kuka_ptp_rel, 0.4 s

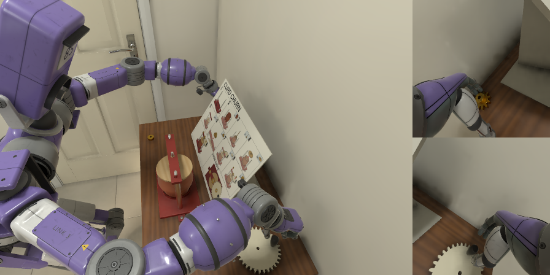R joints 122 47 -89 69 74 -58 26, 693 -303 84, -3 -1 -100, 100 1 -3, 45, tips 15 16 124, 23 77 125, 6 77 125, -10 40 66. L joints 119 44 -95 52 102 -46 -16, 706 329 26, 0 0 -100, -94 34 0, 86, tips 15 3 125, 24 -97 125, 6 -97 126, -10 -41 66. Torso joints 320. Base. Camera 431 -579 740, 15 72 -68, 98 -21 0

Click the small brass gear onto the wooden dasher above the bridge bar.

R: PTP_REL {A1 0.02, A2 0.02, A3 -0.01, A4 0.06, A5 -0.02, A6 -0.01, A7 0.04}
R: GRIP(45.8)
L: PTP_REL {A1 0.16, A2 0.90, A3 -0.17, A4 1.52, A5 -0.52, A6 0.15, A7 0.83}
L: GRIP(61.3)
L: SET_thumb({thumb_x 0.0, thumb_y -9.8, thumb_z 0.0})
L: SET_index({index_x -0.1, index_y 13.4, index_z -0.6})
L: SET_middle({middle_x 0.1, middle_y 14.4, middle_z 0.0})
